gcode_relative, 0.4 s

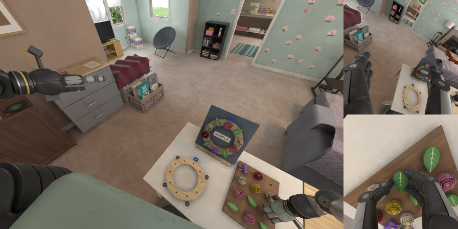R 355 -436 52, -1 0 -100, -68 73 0, 28, tips 0 -23 144, 23 14 147, 0 22 147, -23 15 147. L 396 446 617, 88 -21 -43, -6 -94 34, 126, tips 0 76 145, 23 -74 147, 0 -74 147, -23 -74 147. Base. Camera 127 27 861, 64 23 -73, 34 -94 0

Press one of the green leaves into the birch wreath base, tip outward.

T1 G91 G1 X1.2 Y6.0 Z38.4 A2.6 B-2.9 C-0.5 S13.2
